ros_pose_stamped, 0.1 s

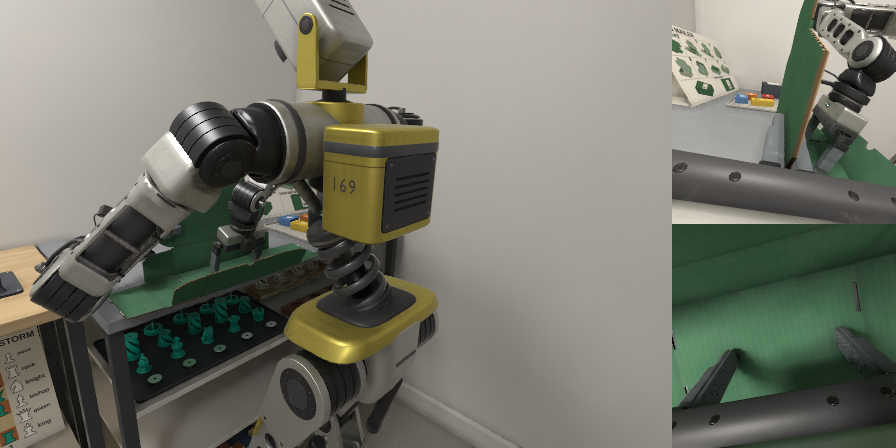R 390 -14 817, 34 -1 -94, -2 -100 0, 110. L 465 103 922, -4 -99 12, -100 3 -8, 2. Base. Camera -428 494 1217, 65 -71 -29, -73 -68 3
right_pose: {position: {x: 0.3904, y: -0.0145, z: 0.8174}, orientation: {x: 0.985, y: -0.009, z: 0.175, w: 0.002}}
right_gripper: {position: 0.1098}
left_pose: {position: {x: 0.4648, y: 0.1027, z: 0.9225}, orientation: {x: 0.441, y: -0.497, z: 0.540, w: 0.517}}
left_gripper: {position: 0.0024}
base: {forward: 0.0000, left: 0.0000, turn_left: 0.000}

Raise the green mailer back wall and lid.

right_pose: {position: {x: 0.3909, y: -0.0152, z: 0.8108}, orientation: {x: 0.985, y: -0.009, z: 0.174, w: 0.001}}
right_gripper: {position: 0.1100}
left_pose: {position: {x: 0.4742, y: 0.1005, z: 0.9179}, orientation: {x: 0.457, y: -0.497, z: 0.528, w: 0.515}}
left_gripper: {position: 0.0005}
